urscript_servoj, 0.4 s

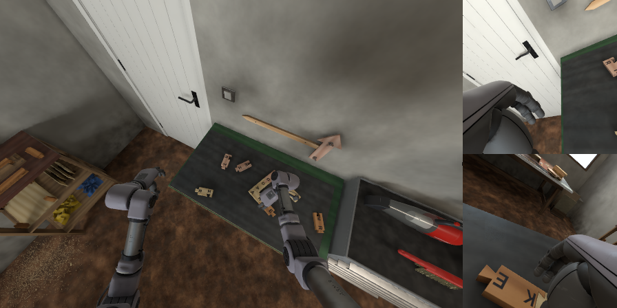R joints 14 0 64 30 -100 -126, 373 -202 931, 0 0 -100, -57 82 0, 47, tips 15 16 124, 23 77 125, 5 78 126, -12 43 56, -28 40 51. L joints -8 17 123 13 -77 9, 429 329 1151, 0 0 -100, -100 0 0, 66, tips 15 -6 124, 24 -87 125, 5 -87 125, -11 -40 66, -27 -38 59. Torso joints 753. Base. Head 0 63. Camera 223 0 1846, 45 0 -89, 0 -100 0
servoj([0.2505, 0.0041, 1.1149, 0.5279, -1.7425, -2.1922]) # right
rq_move(131) # right
set_thumb([0.015, 0.016, 0.124]) # right
set_index([0.023, 0.077, 0.125]) # right
set_middle([0.005, 0.078, 0.126]) # right
set_ring([-0.012, 0.043, 0.056]) # right
set_little([-0.028, 0.040, 0.051]) # right
servoj([-0.1405, 0.3008, 2.1391, 0.2205, -1.3375, 0.1657]) # left
rq_move(80) # left
set_thumb([0.015, -0.006, 0.124]) # left
set_index([0.024, -0.087, 0.125]) # left
set_middle([0.005, -0.087, 0.125]) # left
set_ring([-0.011, -0.040, 0.066]) # left
set_little([-0.027, -0.038, 0.059]) # left
set_torso([0.753])
set_base([0.000, 0.000, 0.0000])
set_head([-0.0015, 1.0993])

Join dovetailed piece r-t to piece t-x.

servoj([0.2597, 0.0454, 1.1805, 0.6751, -1.5701, -1.7869]) # right
rq_move(83) # right
set_thumb([0.015, 0.007, 0.124]) # right
set_index([0.024, 0.086, 0.125]) # right
set_middle([0.005, 0.086, 0.126]) # right
set_ring([-0.012, 0.041, 0.065]) # right
set_little([-0.027, 0.038, 0.058]) # right
servoj([-0.1419, 0.3005, 2.1399, 0.2197, -1.3371, 0.1657]) # left
set_index([0.024, -0.086, 0.125]) # left
set_ring([-0.011, -0.040, 0.065]) # left
